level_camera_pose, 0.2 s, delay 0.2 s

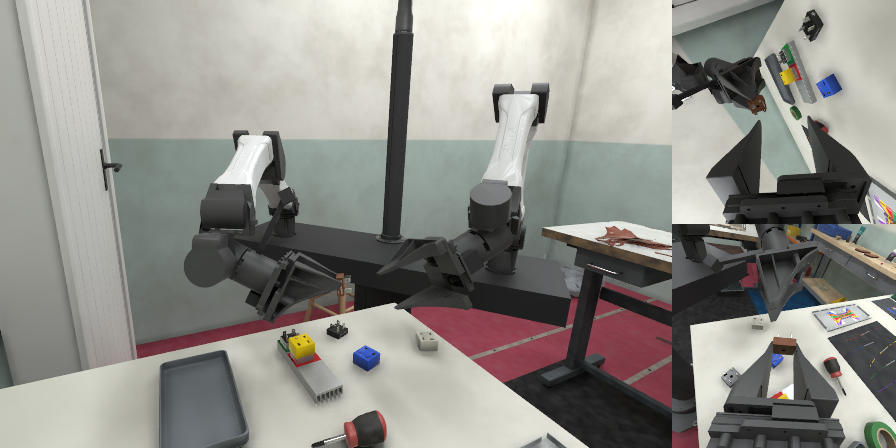R 3 236 540, 91 40 -12, -7 -14 -99, 28. L 98 254 555, -84 41 -36, 48 87 -12, 62. Camera 379, 1 26 97, 100 -2 0
R501559385591540488493486401028 L524564389416541464548587488062

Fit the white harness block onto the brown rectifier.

R501559385591540488493486401018 L529568392433562459571570491062
